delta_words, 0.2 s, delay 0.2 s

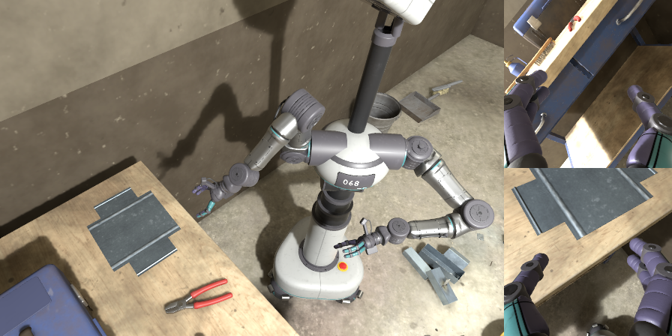R -145 844 587, -76 64 -7, -17 -8 98, 65, tips 0 -39 96, 8 38 97, -8 38 97. L 266 939 494, -95 13 -29, -10 74 66, 65, tips 0 39 96, 8 -37 97, -8 -37 97. Camera 945, 1 76 65, 100 -1 0

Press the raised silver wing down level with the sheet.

R left 1 down 1 tipaway 0 close 1t500501500i500500500m500500500 L right 0 open 1t500500500i500500500m500500500
